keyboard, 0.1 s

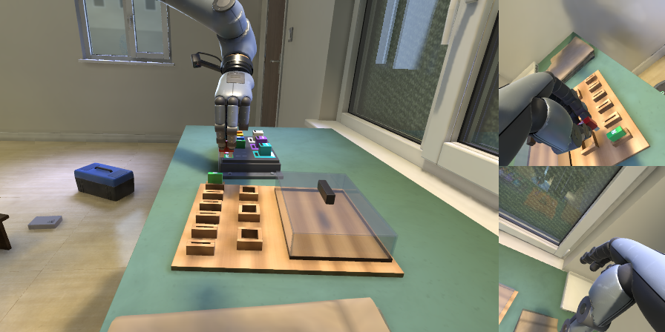R 63 -313 254, 0 100 0, 99 0 -13, 96, tips 17 -13 122, 29 106 124, 6 107 125, -18 107 121. L -38 157 537, 0 99 -10, -4 10 99, 2, tips 16 -39 122, 24 -58 124, 6 -57 124, -13 -42 57. Camera 1054, 2 36 93, 100 -5 0

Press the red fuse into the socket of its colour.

L> d4 r1 w24 x2
